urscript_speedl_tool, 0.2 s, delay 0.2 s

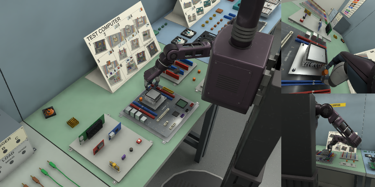R 55 1002 1007, 0 100 0, -93 -1 -38, 12, tips 13 22 104, 13 57 106, 6 37 58, -9 34 51, -18 34 46. Base. Camera 1043, 0 72 70, 100 0 0

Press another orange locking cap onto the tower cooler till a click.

speedl(in_tool([0.000, 0.003, -0.034, 0.00, 0.00, 0.00]), a=5)
rq_move(216)
set_thumb([0.000, 0.000, 0.000])
set_index([0.000, 0.000, 0.000])
set_middle([0.004, 0.001, 0.005])
set_ring([0.000, 0.000, 0.000])
set_little([0.002, -0.005, 0.001])
set_base([0.000, 0.000, 0.00])
